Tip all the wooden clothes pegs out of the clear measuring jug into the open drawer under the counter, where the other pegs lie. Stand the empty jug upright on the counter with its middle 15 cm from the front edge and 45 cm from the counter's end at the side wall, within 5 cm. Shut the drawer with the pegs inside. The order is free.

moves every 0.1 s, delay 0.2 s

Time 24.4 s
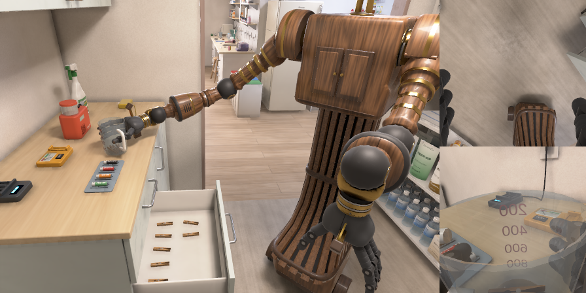C527 R392619499431512429428500569086t500444645i523547647m500547647r477547647e509590573 L563620354500600500423500564126t500576645i523426647m500426647r477426647e616581418

Rt500512500i500498500m500498500r500498500
Rt500521500i500494500m500494500r500495500
Rt500527498i500489499m500489499r500491499
R501499501t500521499i500488499m500488499r500488499
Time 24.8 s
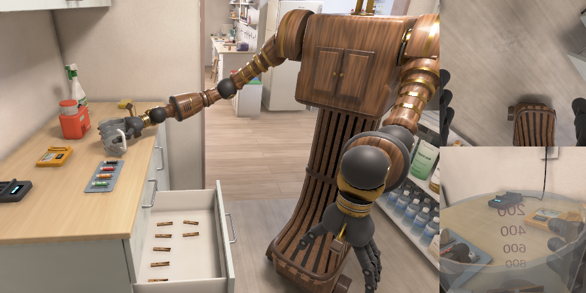C527 R392619499431512429428500569083t500445645i523546647m500546647r477545647e509590573 L563620354500600500423500564126t500576645i523426647m500426647r477426647e616581418

R502499502t500519499i500485499m500486499r500486499
R503499504m500486499r500486499
R505499505
R506499505
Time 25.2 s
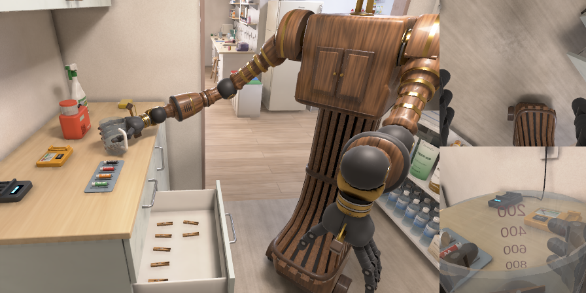C527 R393619499431512429428500569075t500452644i523546646m500546647r477545647e509590574 L563620354500600500423500564126t500576645i523426647m500426647r477426647e616581418

R505498505
R504499504
R503499502
R502499502
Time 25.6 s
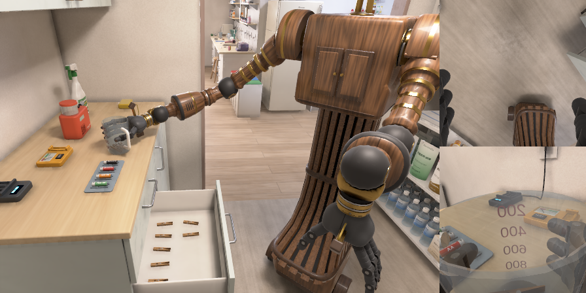C527 R395619502431512429428500569075t500452644i523545646m500545647r477545647e510589578 L563620354500600500423500564126t500576645i523426647m500426647r477426647e616581418

hold
hold
hold
hold
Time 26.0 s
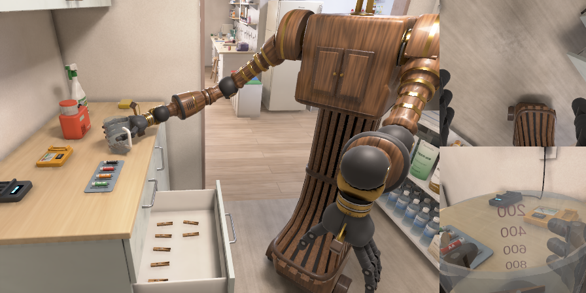C527 R396619502431512429428500569075t500452644i523545646m500545647r477545647e511589579 L563620354500600500423500564126t500576645i523426647m500426647r477426647e616581418

hold
R501496500
R501493500
R503490499500499500500
R507487498499498501500
R514486497499496502500
R522487494498494502500
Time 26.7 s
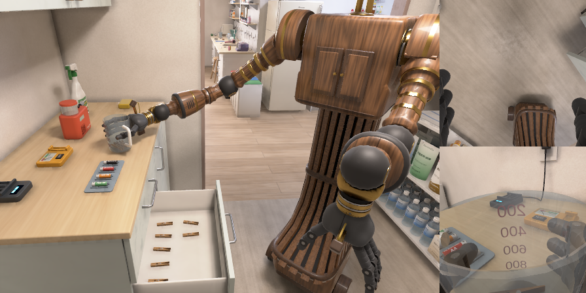C527 R396616502432512428428500569075t500452644i523545646m500545647r477545647e511588581 L563620354500600500423500564126t500576645i523426647m500426647r477426647e616581418

R530489491497492502500
R537492488496489503500
R544496486495487504500
R549499485495486504500
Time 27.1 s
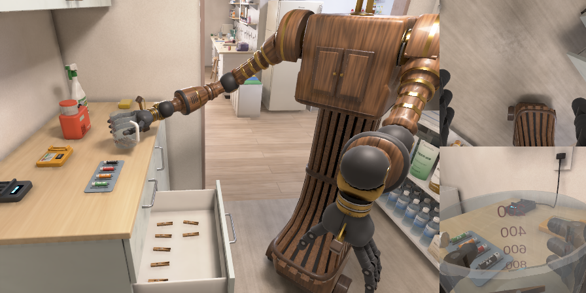C527 R406611499438508422422500563075t500452644i523545646m500545647r477545647e513586588 L563620354500600500423500564126t500576645i523426647m500426647r477426647e616581418

R551500484495486503500
R550500484494485503500
R550501484494485503500
R551501484494485502500
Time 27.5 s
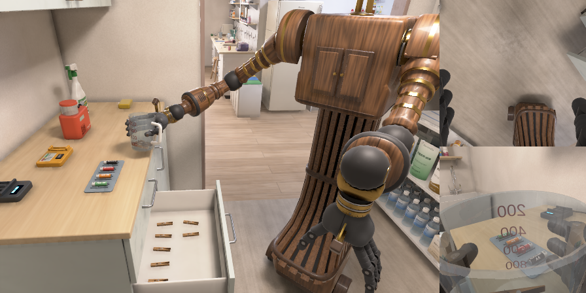C527 R430610491457498410410500543075t500452644i523545646m500545647r477545647e519586596 L563620354500600500423500564126t500576645i523426647m500426647r477426647e616581418

R550501484494485502500
R548503484495486503500
R542509484498488504500
R535516485500491507500
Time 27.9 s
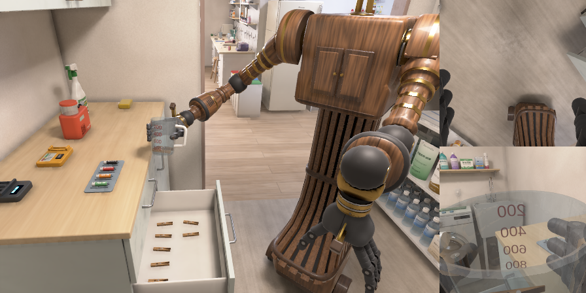C527 R449610485475489404403499525075t500452644i523545646m500545646r477545647e524590597 L563620354500600500423500564126t500576645i523426647m500426647r477426647e616581418

R526524485503494510500
R518532486507497512500
R510540488510499515500
R505546489513501518500
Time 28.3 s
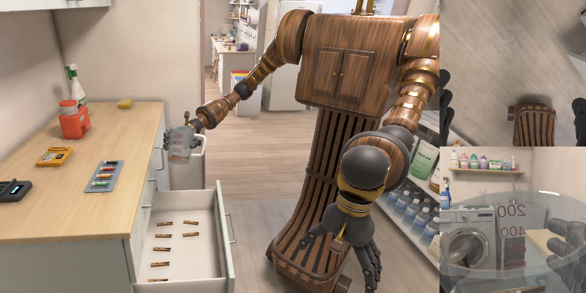C527 R466619477490488401402486512075t500452644i523545646m500545646r477545647e532600590 L563620354500600500423500564126t500576645i523426647m500426647r477426647e616581418

R501548488514502519500
R500549489514501519500
R500549489515500520500
R500549489515500520500
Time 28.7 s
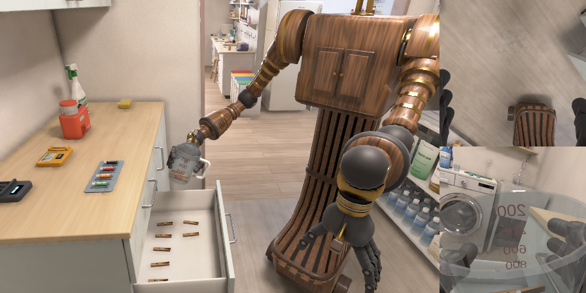C527 R468637473490501401408462509075t500452644i523545646m500545647r477545647e535605582 L563620354500600500423500564126t500576645i523426647m500426647r477426647e616581418

R500548489515499519500
R500547489515498519500
R499542489514498520500
R499536489512497522500
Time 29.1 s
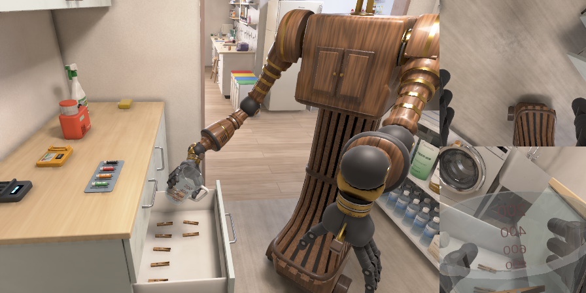C527 R468660467487519403424435498075t500452644i523545646m500545646r477545647e537610570 L563620354500600500423500564126t500576645i523426647m500426647r477426647e616581418

R499528489511497524500
R499522489511497525500
R499515489510497527500
R499509489509496529500
